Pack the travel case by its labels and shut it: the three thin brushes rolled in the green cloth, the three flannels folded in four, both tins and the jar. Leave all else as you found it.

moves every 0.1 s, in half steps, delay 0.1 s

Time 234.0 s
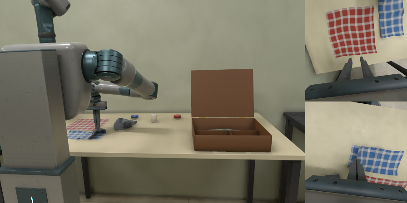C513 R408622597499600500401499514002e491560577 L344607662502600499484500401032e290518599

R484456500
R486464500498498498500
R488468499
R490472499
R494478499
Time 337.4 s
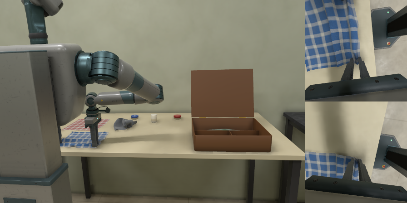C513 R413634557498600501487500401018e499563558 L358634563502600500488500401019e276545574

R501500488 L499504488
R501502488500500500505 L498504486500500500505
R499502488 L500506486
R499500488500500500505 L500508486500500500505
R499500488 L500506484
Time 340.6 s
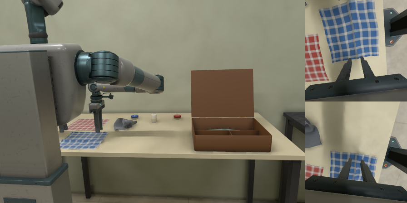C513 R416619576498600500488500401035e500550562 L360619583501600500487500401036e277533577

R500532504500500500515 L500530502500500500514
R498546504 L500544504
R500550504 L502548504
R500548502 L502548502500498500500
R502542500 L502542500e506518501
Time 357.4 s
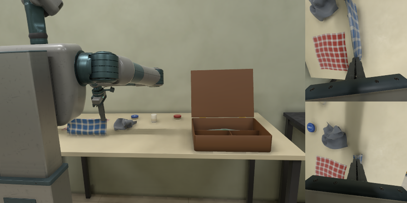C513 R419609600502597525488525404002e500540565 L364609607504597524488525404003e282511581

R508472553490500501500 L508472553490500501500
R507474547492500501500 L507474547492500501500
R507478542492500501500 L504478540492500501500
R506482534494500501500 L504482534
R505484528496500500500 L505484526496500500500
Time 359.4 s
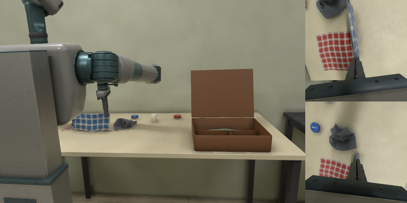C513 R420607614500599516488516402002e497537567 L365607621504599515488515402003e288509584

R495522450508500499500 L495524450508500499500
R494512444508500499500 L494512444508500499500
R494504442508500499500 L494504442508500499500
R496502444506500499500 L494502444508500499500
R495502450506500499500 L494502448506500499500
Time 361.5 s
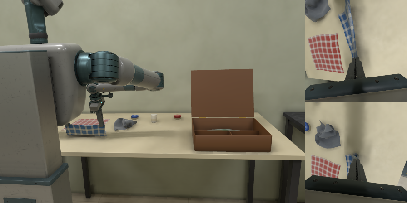C513 R417616588502596529488529405002e500547564 L362616595506596529488529405003e281518581

R495528456504500500500 L495528456506500499500e506532501
R497530456504502500500 L495530456e508532501
R495532458504502500500 L495532458504500500500e504538500
R496532460504500500500 L495532458504500500500e508540499
R496532462504500500500 L496532462504500500500e508544497
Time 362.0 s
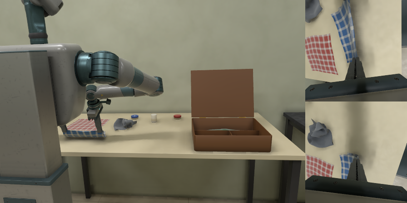C513 R416622579502595532487532406002e499553562 L361622586506595532488532406003e281525580

R496530464504500500500 L496530466504500500500e508540497
R498530468504500500500 L497530470504500500500
R497528472 L497528472
R500524478504500500500 L499524476504500500500
R498522480 L500520480
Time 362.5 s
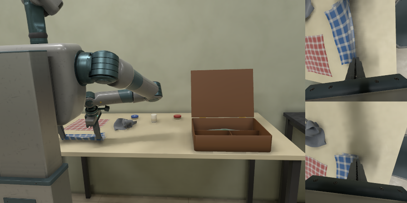C513 R415629572502594535488535407002e497560560 L360629579506594534488535407003e282533580

R500518484 L498516484
R501514488 L499514488
R501508492 L499508492502500500500
hold
hold
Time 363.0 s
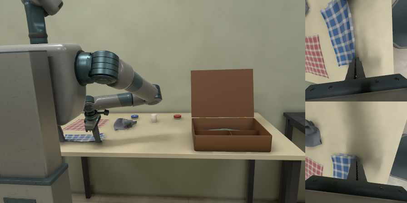C513 R415633569502593536488536407002e496564559 L360633576506593536488536407003e282538579

hold
hold
R500498498502500500516 L500500498500500500515
hold
hold
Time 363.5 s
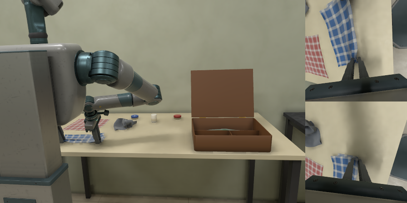C513 R415633569503593536488536408018e496564559 L359633576507593536488536408018e282539579

R500500498
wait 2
R501484492496500500500 L499484492498500502500
R500466484494500501505 L498466486494500503503
R500446482490500501500 L498446482490500501500e497450506
R502438484486500502503 L498436486486498502503
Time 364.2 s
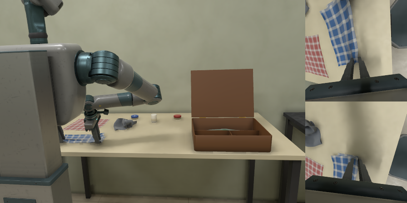C513 R415630568502594534488534407023e496562560 L359630575506594534488535407021e282535580

R504442504478500502500 L500440504478498504500
R506450521472500503503 L503448524472500505503
R506460538470500503500 L506460538470500505500
R504468540472500503500 L507466542472500503500
R504472538476500505500 L508472537476500503500
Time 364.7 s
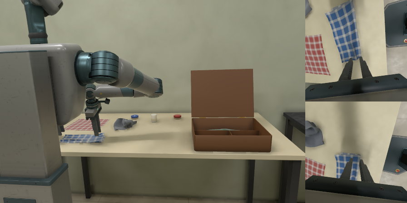C513 R415620570501598520487520403027e499554562 L359620577503598520488520403027e280522580

R504476532480500504503 L505476532480500502503e506462503
R505480526484500504500e507474505 L505482526484500502500e509470505
R504486520486500502500 L504486520486500502500
R503490512 L503490512
R501494506
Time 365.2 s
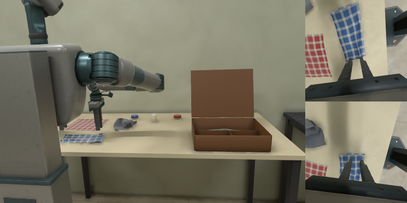C513 R416616577499600505487505401030e501547563 L360616584502600505488505401030e281514581

hold
R500498498
hold
hold
R504514500498500500506 L499512494
R508530503498500500505 L501526490498500500504
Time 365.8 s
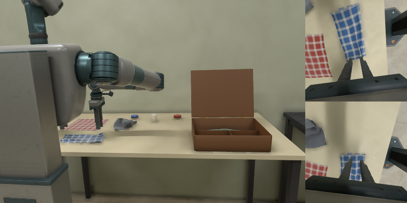C513 R416615578499600503487503401030e501547563 L360615585502600503488503401030e282513581

R513544507496500500500 L500538486
R513548509 L500542484498500500500
R513548509496498500500 L498544484498500498497
R513546507496498498504 L498542484498500498500
R511540505 L498536484
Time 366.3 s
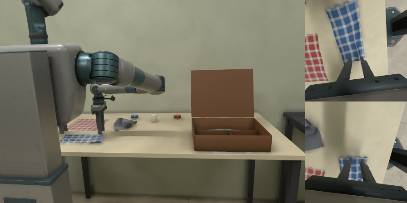C513 R418624579499600501487500401035e502551561 L360623583502600502488502401031e282519582

R511536505498500498500 L500530486498500500500e511518505
R508530503 L501526488
R506524503 L501520492498500500500
R504514502 L501512494500500500504
R502504500500500500504 L502504496500500500500
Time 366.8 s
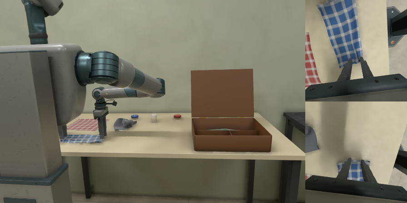C513 R420631581500600498488498401039e502555560 L360630580502600500488500401031e283523582

L500500498500500500497
R502498498500500500497
hold
L502498498500500500507
hold
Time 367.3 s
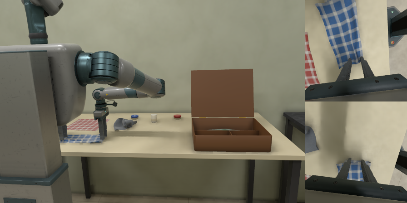C513 R420632581500600498488498401040e502555560 L360630580502600500488500401032e283524582

hold
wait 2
R500502498 L500506498
R500504498498500500500 L500512498
R500506498 L498514498500500502500
R500506500 L500512496
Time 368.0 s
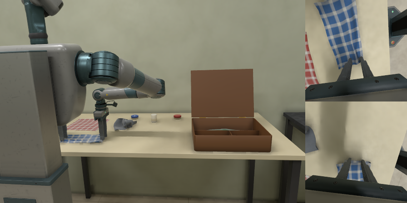C513 R420633581500600498488498401040e502555560 L360632580502600500488500401032e283525582

L500508496
hold
hold
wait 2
R502500498 L500500498
R502502498 L500504498
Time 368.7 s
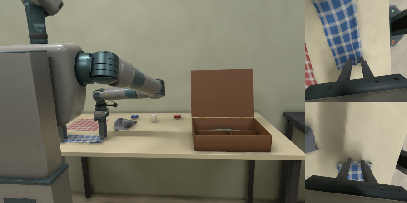C513 R420634581500600497488497401040e501556560 L360633580501600500488500401032e284526582

R502504498 L502506498
L502508498
L502508500
R500502498 L500508498
hold
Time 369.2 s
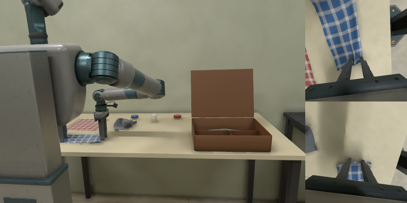C513 R420634581500600497488497401040e501556560 L360634580501600500488500401032e284527582

R500504498500502500505 L500508498500500500505
R500504496 L500506500
R499504494500500500505
R501504492 L500506500
R501504492500500500505 L500506502
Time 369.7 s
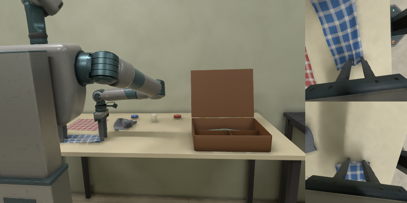C513 R420634581500600498487498401049e501556559 L360634580501600500488500401036e284527582

R501504490
R501504490498500500504 L500506502500500500504
R501504490 L500504504
R501504490498500500504 L500504504502500500504
R499504490 L500506502
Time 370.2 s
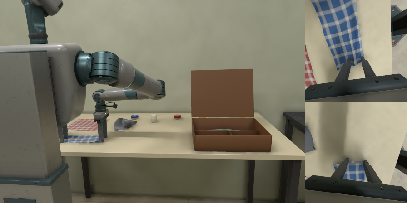C513 R420634579499600498488498401061e502557559 L360634581501600500488500401042e285527582

R499504490498500500505 L500506502
R501504490
R501504490498500498504 L500504504500500500504
R501504490
R501504490 L500506502
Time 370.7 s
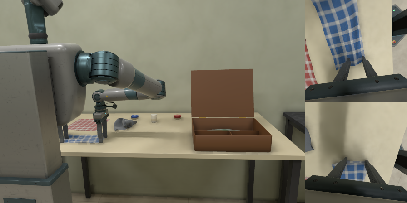C513 R420634578499600498488498401071e502557559 L360634581501600500488500401046e285527582

hold
R501504494498500500500
hold
hold
R500488496 L500488500500500500504
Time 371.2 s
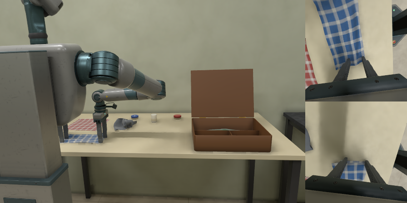C513 R420634577499600498488498401071e502557559 L360634581501600500488500401046e285527583

R500472496 L500472500
R498452498500500500500 L500452500
R498440498502500500504 L500440498500502498500
R496438496 L498438498
R498444498502500500497 L500442498e490462497
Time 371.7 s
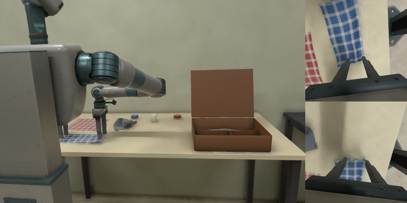C513 R419626577499600499487499401075e503553560 L360626582501600500487500401050e282521582

R498450498e499484506 L500450500e494464497
R498458498e501476508 L500458500e496470498
R498464498 L500466498500500500500e494478497
R498472498500500502500 L500472500e498482498
R500482498 L500482498
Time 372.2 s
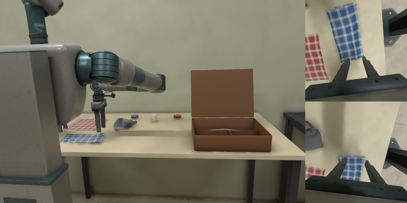C513 R419617577499600499487499401072e503549562 L360617582502600500487500401050e281516581

hold
R502496498
hold
hold
R500510502502508498493
R503522508502518498500
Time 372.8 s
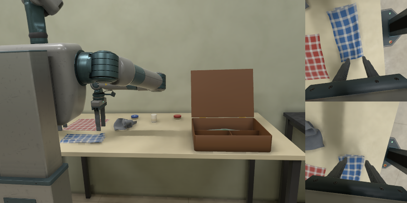C513 R419616577498600499487499401072e503547562 L360616582502600500487500401050e281514581

R503536512502528498493
R506542515502530498500
R505548511500528498493
R505548511500524498500
R503546506500516498493
